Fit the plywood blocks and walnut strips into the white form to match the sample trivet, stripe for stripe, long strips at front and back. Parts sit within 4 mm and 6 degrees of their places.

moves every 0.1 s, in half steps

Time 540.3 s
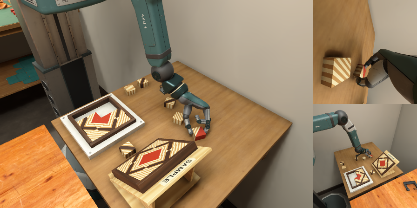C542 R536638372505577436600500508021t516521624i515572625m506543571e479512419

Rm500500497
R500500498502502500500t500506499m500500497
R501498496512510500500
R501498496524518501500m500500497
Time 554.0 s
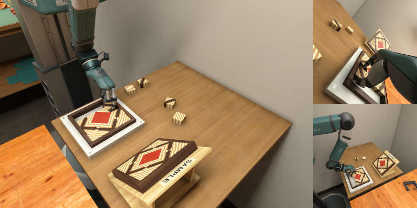C542 R455633403504597476562479425025t515519624i515575625m506543566e456510397

R516500483488500491500m500500506
R517500479m500500505
R514500482498500498500i500501500
R508500489
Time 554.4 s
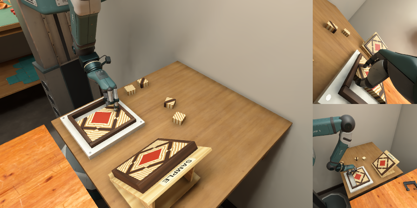C542 R459633399508595471561473426026t515518624i515575625m506543573e457512397

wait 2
Rt501502500
hold
R497498504t501503500
R494494507
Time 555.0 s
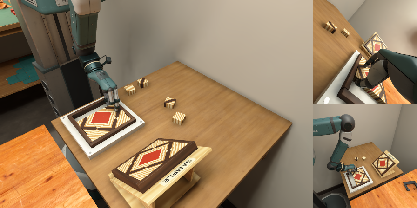C542 R459633399508595471561472426027t515517625i515576625m506543573e457512397

R498482510502500498500
R503468517505502497500t500499500
R514470540517504489500m500500501
R525480565530508482500
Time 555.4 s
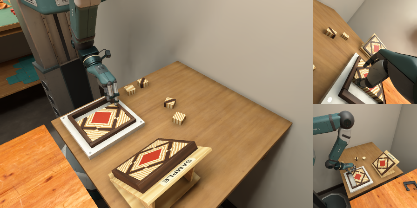C542 R460627403511596476559474424026t515518624i515576625m506543573e459507399

R534492585539512478500
R538498592541512478500
R535504587539510481500
R531508576535508487500
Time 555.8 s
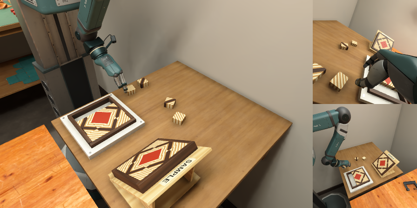C542 R467627422525597503550489414027t515517624i515576625m506543574e471505410

R525510558526506491500
R518510541518504493500
R510506522511502498500
R504502509504500499500
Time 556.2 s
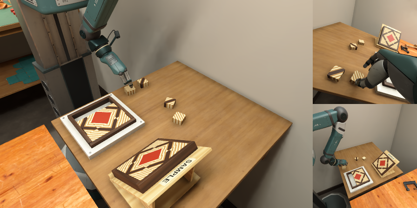C542 R471628432530594515547499412027t515517624i515576625m506543574e478507417

hold
hold
R502518498
R504536501
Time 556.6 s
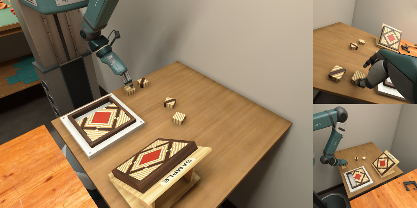C542 R472630432531594516547500412027t515517624i515576625m506543574e478508418

R502538502
R502530500
R502520500
R500512500
